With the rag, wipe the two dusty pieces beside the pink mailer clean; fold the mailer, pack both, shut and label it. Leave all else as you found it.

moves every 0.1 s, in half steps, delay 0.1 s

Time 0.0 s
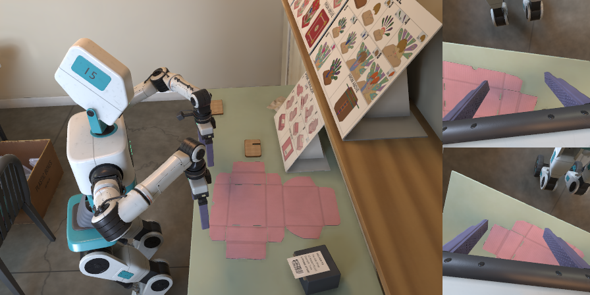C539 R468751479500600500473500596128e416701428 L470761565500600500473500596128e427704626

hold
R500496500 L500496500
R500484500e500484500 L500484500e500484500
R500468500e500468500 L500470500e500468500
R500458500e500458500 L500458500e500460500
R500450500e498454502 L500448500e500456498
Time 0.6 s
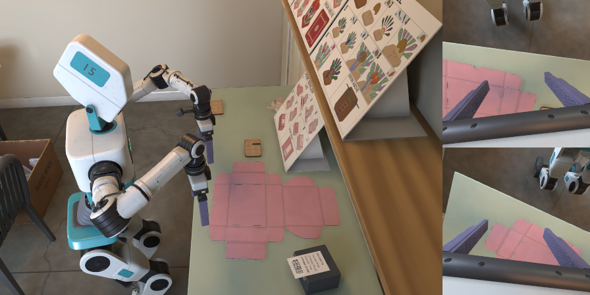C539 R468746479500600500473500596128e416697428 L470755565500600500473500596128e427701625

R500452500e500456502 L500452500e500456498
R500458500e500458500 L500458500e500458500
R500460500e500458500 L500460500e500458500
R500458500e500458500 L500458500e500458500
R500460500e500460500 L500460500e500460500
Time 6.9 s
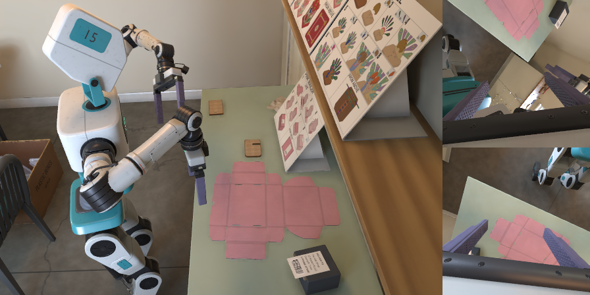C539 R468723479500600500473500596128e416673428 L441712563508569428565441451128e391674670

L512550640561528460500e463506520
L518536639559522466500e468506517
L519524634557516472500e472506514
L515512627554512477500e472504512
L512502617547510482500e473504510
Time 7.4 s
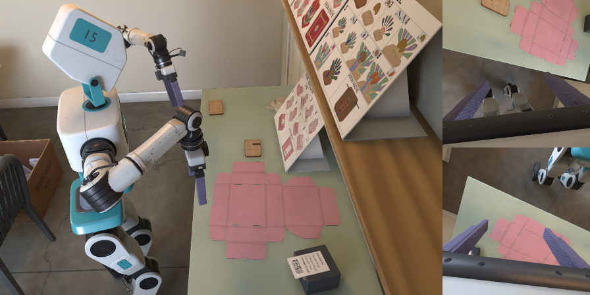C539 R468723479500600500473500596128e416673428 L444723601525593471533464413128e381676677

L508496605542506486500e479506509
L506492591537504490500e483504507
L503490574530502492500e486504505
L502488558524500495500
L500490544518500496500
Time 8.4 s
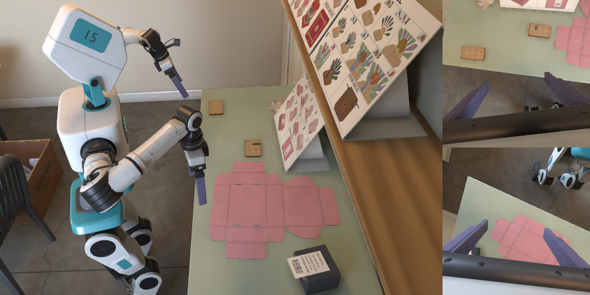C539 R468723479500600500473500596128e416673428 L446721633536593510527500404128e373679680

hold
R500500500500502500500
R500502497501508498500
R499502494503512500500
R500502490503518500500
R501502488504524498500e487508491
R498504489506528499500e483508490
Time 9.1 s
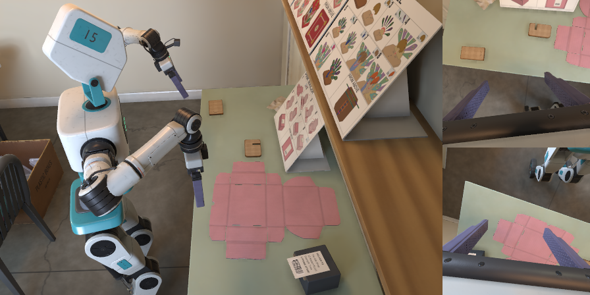C539 R468724478501600502482499598128e415675427 L446721632536593510527500404128e373679680

R498506489506532499500e482514487
R499506487508536499500e488524486
R501508488510540500500e486526485
R500510490510544500500e485524487
R499512494510546503500e488528486
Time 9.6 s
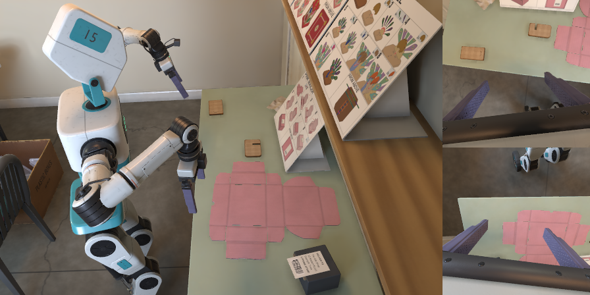C539 R468725474503600509515491598128e410680423 L446721632536593510527500404128e373679680

R500514497512548504500e492534487
R503516500514550505500e492536487
R504516505515552506500e497542488
R503516512515552506500e501542491
R504516518516552509500e505540494
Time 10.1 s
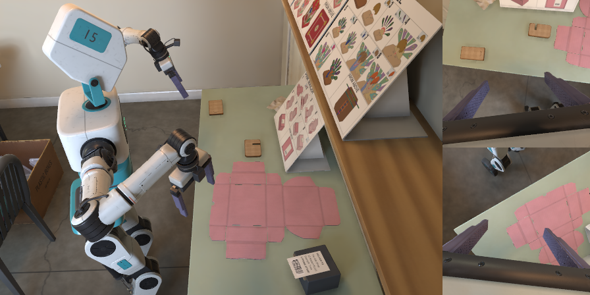C539 R469730475507598520563480575128e408690420 L446721632536593510527500404128e373679680

R507514525516552512500e512538497
R508514530516550512500e518540498
R509514536515550513500e523540502
R510508541514550515500e530536507
R510506547514548515500e533532509
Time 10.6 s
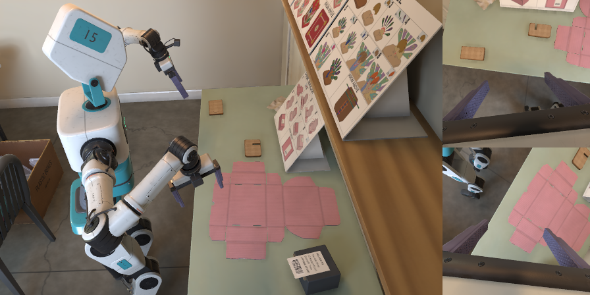C539 R471733483509595531593481532128e412701419 L446721632536593510527500404128e373679680

R511504550514546515500e536530511
R510500551511544515500e538516515 Le498498499
R509496553508544516500e541506515
R510488561507550517500e546498521 Le498498499
R507488559505544514500e544490522 Le504506501
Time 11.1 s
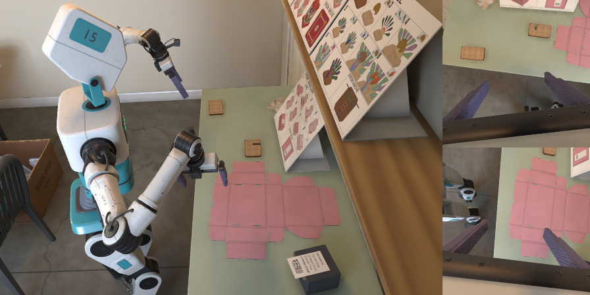C539 R473734495510593536599493492128e422708423 L446721632536593510527500404128e373678680

R504490552503540512500e539488521 Le503508502
R503488547502540511500e535484523
R504486542501540508500e531478522
R502486538500540507500e530470524
R501484536496540505500e528466523
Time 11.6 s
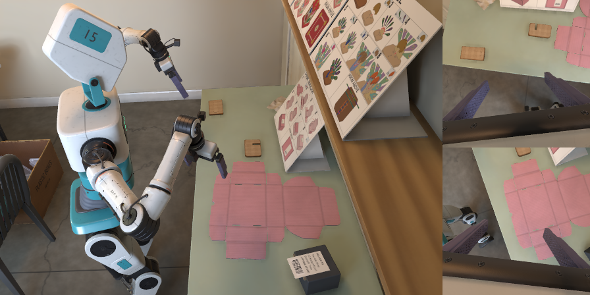C539 R475730511514593533586505450128e434704429 L446721632536593510527500404128e373679680

R502484531498538503500e524464522
R502484524497536500500e515464516
R503486520498536499500e513462519
R503486517498536499500e508462516
R503486512497534498500e507462515
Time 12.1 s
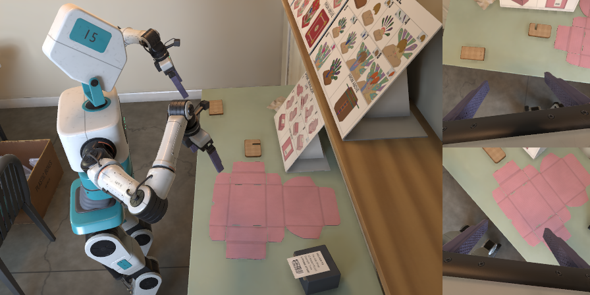C539 R475726518523594524562505422128e440694435 L446721632536593510527500404128e373679680

R504488508498530496500e504464515
R504488505499528494500e499466512
R503488502499526494500e499470512
R504490501500522497500e497474508
R504492501500518497500e497478508
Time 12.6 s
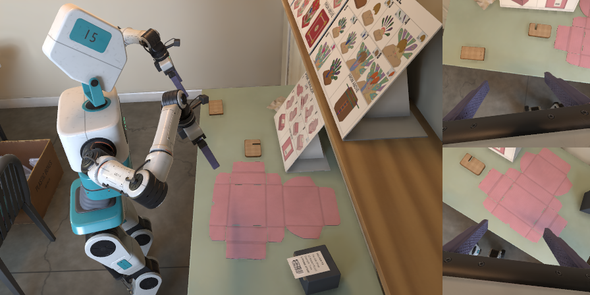C539 R476722519532594514538501408128e441684440 L446721632536593510527500404128e373679680

R503492500501516496500e498484506
R501494498500512497500e498486503
R501498498500506497500
R502498501500504497500
R500498500500502500500
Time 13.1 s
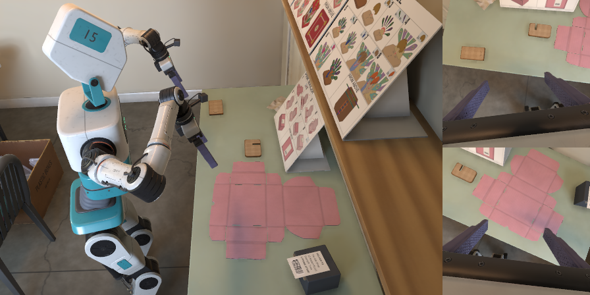C539 R477721519536593510528500404128e440679441 L446721632536593510527500404128e373679680

hold
hold
hold
B503500495
B509500482
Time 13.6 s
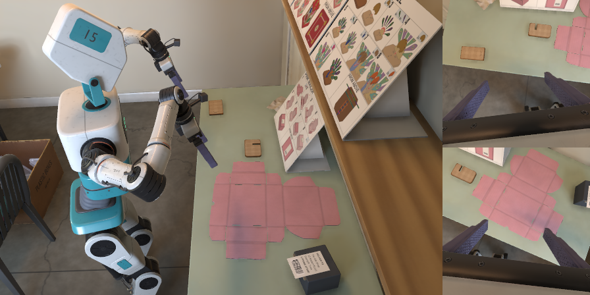C539 R477721519536593510527500404128e440679441 L446721632536593510527500404128e373679680

R503502500 B517499465
R504504498 B525499450
L504500498 B530499441
R501500498 L504500498 B532498436
B531498437
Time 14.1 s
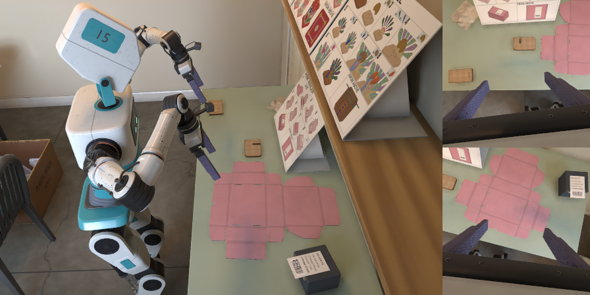C539 R483721502537593504510500400128e434679433 L471721619537593503510500400128e403679679

B528498443
B523499454
L497500501 B516500469
R499500502 L497500503 B507500486
R499500504
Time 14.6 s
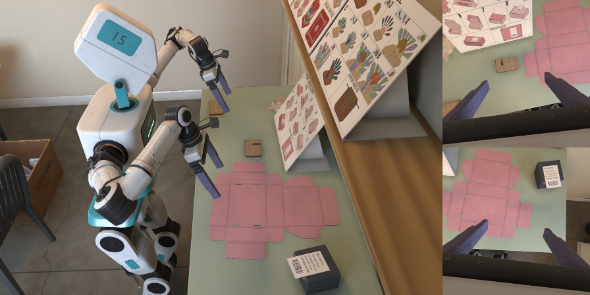C539 R486721484537593497492500400128e424679423 L495721601537593497492500400128e442678670

hold
hold
L502500501
hold
hold
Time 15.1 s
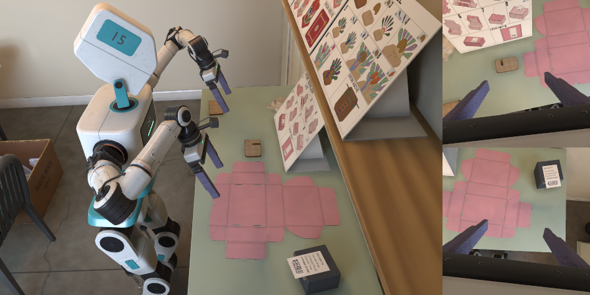C539 R485721484537593497492500400128e424679423 L494721601537593497492500400128e442679670

L520522539502492494460
L542544579503486490460
L548554593501484490460
L548552593503484488500
L549550591504484487500
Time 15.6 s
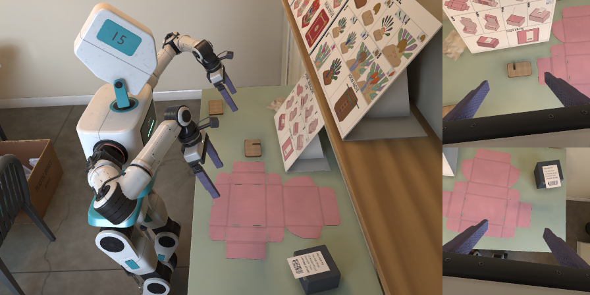C539 R485721484537593497492500400128e424679423 L502729615542591501501500400128e437687677

L549550591504484487463
L548552593503482488500
L548552593503482488500
L549550591504484487500
L549550591504484487500
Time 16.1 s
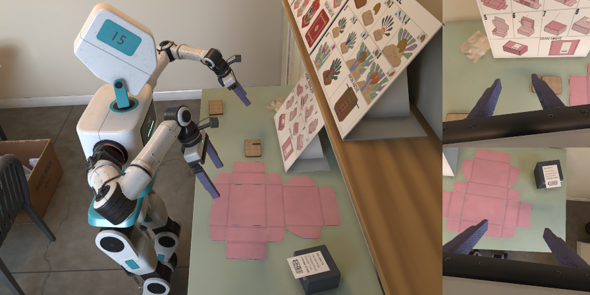C539 R485721484537593497492500400128e424679423 L515743640551585511517502401070e427699683

L549550591504482487500
L549550591504482487500
L549550591503484488500
L549550591503484488500e505504497
L552550589502484486500e512498495
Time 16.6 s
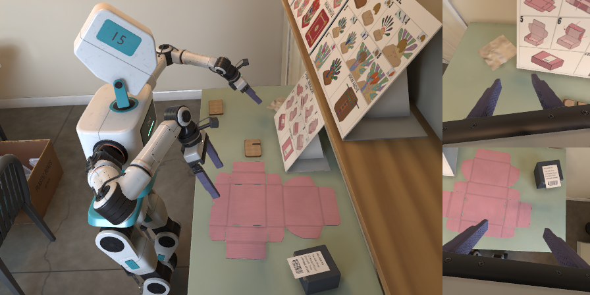C539 R485721484537593497492500400128e424679423 L530759668557579523534503406070e423704685

L555552586502484486500
L557558578504484487500
L557560564503484488500
L536538535502490492500
L514510510
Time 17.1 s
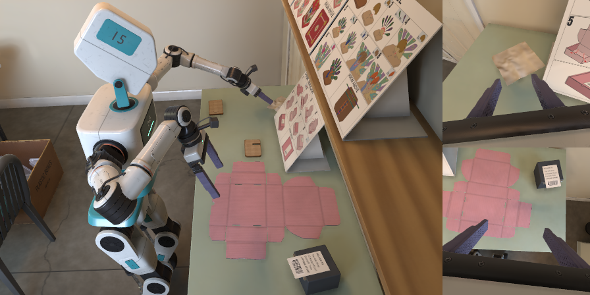C539 R485721484537593497492500400128e424679423 L543774688561572533547500412070e431705682

hold
L501498498
L506500502
L526506524
L548514545
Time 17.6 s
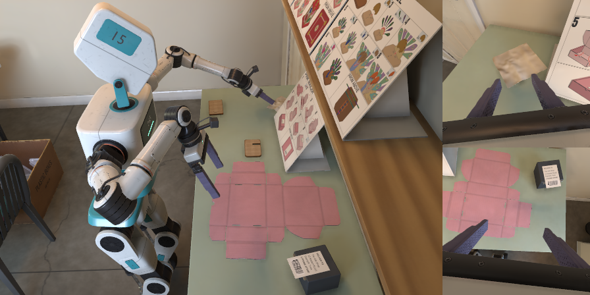C539 R485721484537593497492500400128e424679423 L545775690562571534548500412070e433705681

L558520552
L560520552e561506467
L557526547e563512460
L554534543
L551536533
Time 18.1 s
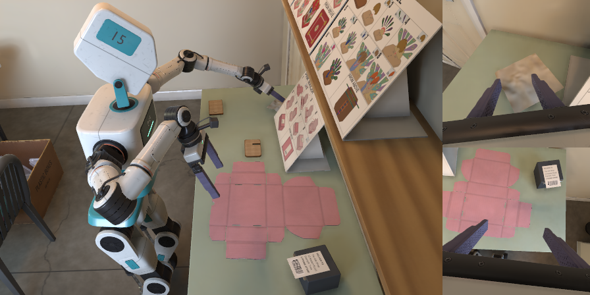C539 R485721484537593497492500400128e424679423 L562782705562571534548500412070e448707673

L543536525
L538534519
L531524515502500499500
L515524506e545550421
L501518502e524528453
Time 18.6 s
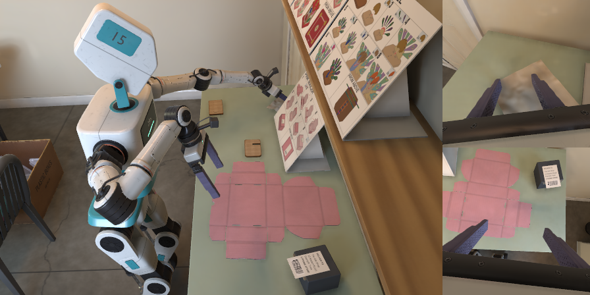C539 R485721484537593497492500400128e424679423 L572790710562571534548500412070e465722655

Le507512483
hold
L498508499
hold
L499506498499500502500
L499504496e496496505
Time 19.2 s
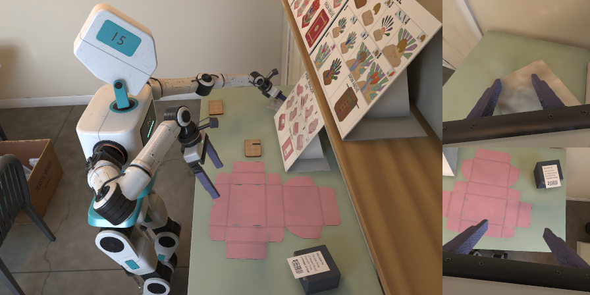C539 R485721484537593497492500400128e424679423 L572791711563570534548500412070e468726649

L500500492499500504500e494488515
L501492488497502503500
L502484486497502503500
L498480485
L494480484499500504500e475472537
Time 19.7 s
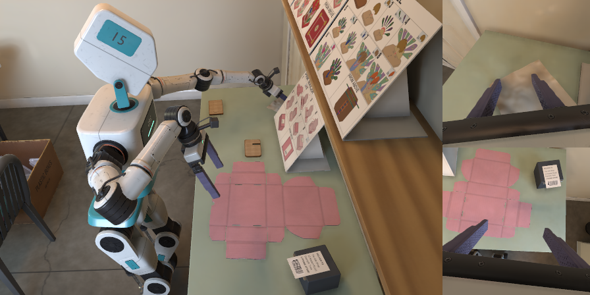C539 R485721484537593497492500400128e424679423 L572788708561572533547500412070e466722653

L488478484e475474539
L487476482e472470540
L482474482502500501500e466470538
L480478482502500499500
L480480482
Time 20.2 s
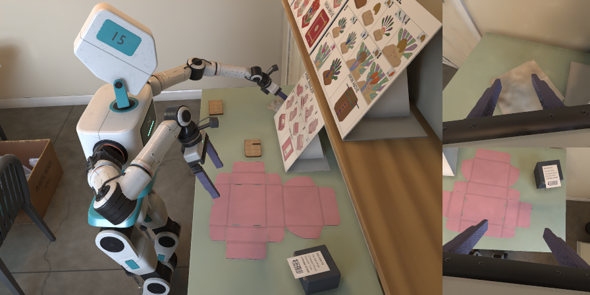C539 R485721484537593497492500400128e424679423 L568782703560573534548502412070e458714664

L482482482499500498500
L484484483499500496500
L487488486
L492494491
L497498497500498500500
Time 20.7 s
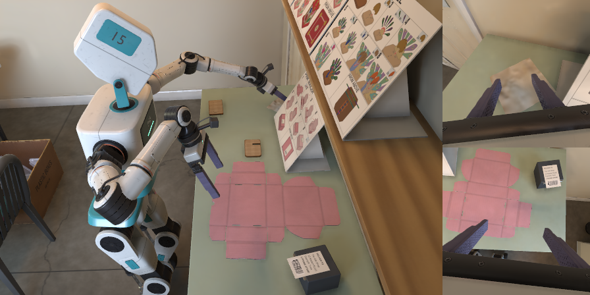C539 R485721484537593497492500400128e424679423 L564778699562571534548500412070e450709671

hold
hold
hold
L502522501
L506544502
L507552504
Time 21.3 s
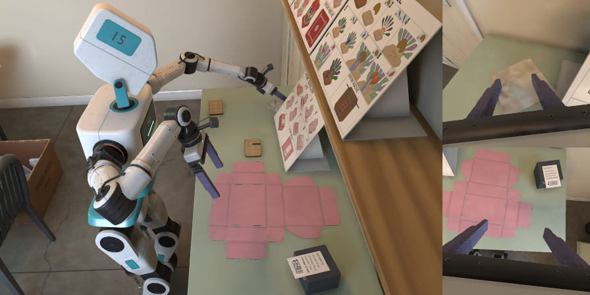C539 R485721484537593497492500400128e424679423 L564779699562571534549500413070e450710671

L507548504
L505538504
L504528501
L502514501
L498508499
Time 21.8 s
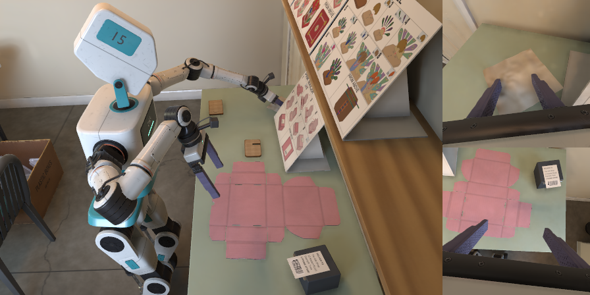C539 R485721484537593497492500400128e424679423 L566791700562571534549500413070e455715667

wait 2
L498508499499500502490
L498508499499500502490
L498508499499500502490
hold
L498508499499500502490
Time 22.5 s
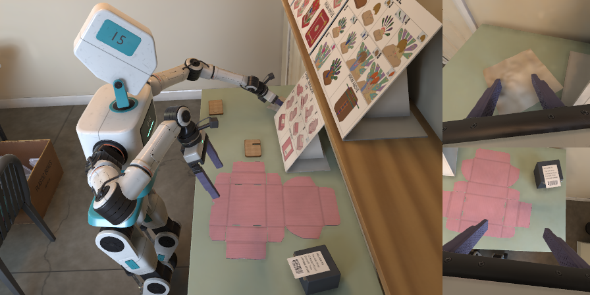C539 R485721484537593497492500400128e424679423 L566791700562570534549500413065e455716667

L498508499499500502490
L498508499499500502490
L498508499499500502490
L498508501499500502490
L498508501499500502490
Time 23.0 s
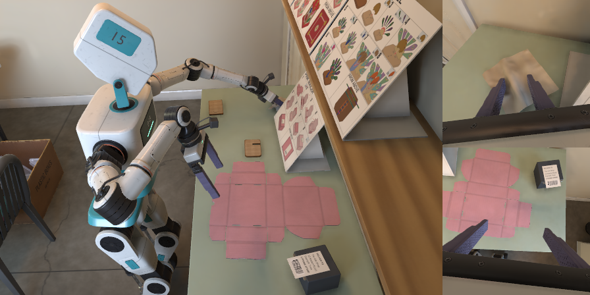C539 R485721484537593497492500400128e424679423 L566791700562570534549500413051e455716667

L498508499500500500490
hold
L498508499499500502490
L498508499499500502490
L498508499499500502490
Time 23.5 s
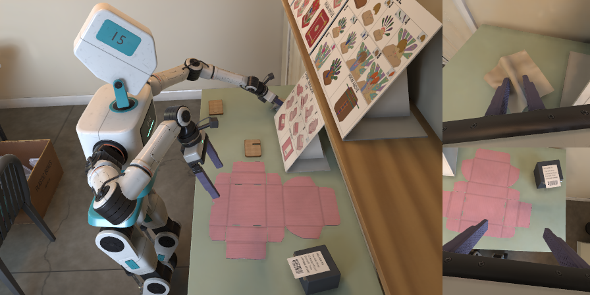C539 R485721484537593497492500400128e424679423 L566791700562570534549500413031e454716667

L498508499499500502490
L498508501499500502490
L498508501499500502490
L498508501499500502495
L498508501499500502495
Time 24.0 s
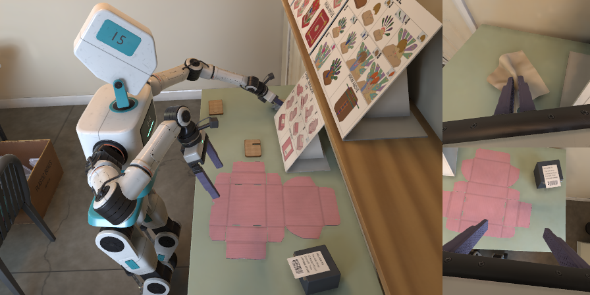C539 R485721484537593497492500400128e424679423 L566791700563570534548500413003e454716667

hold
hold
hold
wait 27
L487500501
L460478501
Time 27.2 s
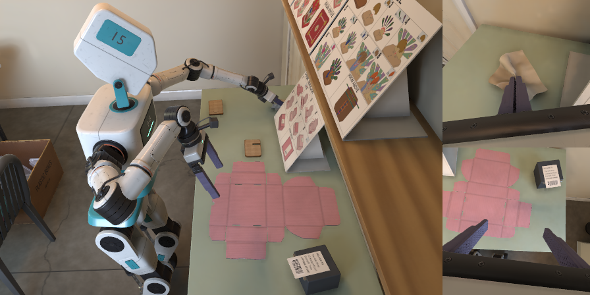C539 R485721484537593497492500400128e424679423 L565791700562570534548500412003e454716667

L439452501
L438436499
L446430499
L458424501
L466420501
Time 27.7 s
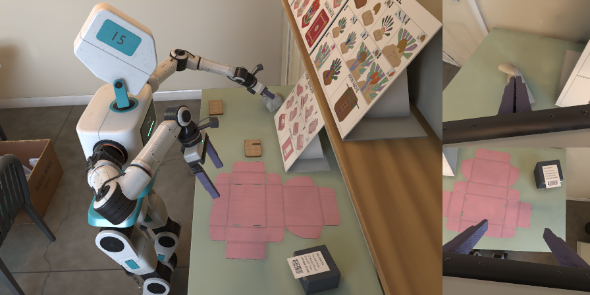C539 R485721484537593497492500400128e424679423 L552778700562570534549500413003e438709679

L473416499
L479428500
L487462501
hold
hold
